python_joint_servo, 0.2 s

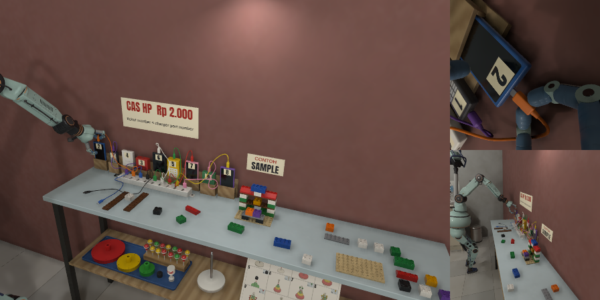R joints 29 33 99 135 18 -147, 635 -312 173, 78 -23 -58, 58 -6 81, 51, tips 0 -74 138, 11 6 129, -13 5 130. Torso joints 282. Base. Camera -873 -1182 829, 91 12 -39, 14 -99 4
arm.servo_j([0.511, 0.580, 1.720, 2.364, 0.316, -2.571])
arm.gripper.move(0.051)
arm.move_thumb(0.000, -0.074, 0.138)
arm.move_index(0.011, 0.006, 0.129)
arm.move_middle(-0.013, 0.005, 0.130)
torso.move(0.282)
base.move(0.000, 0.000, 0.000)

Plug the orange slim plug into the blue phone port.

arm.servo_j([0.510, 0.580, 1.718, 2.362, 0.314, -2.568])
arm.gripper.move(0.036)
arm.move_index(0.005, 0.004, 0.125)
arm.move_middle(-0.005, 0.004, 0.126)
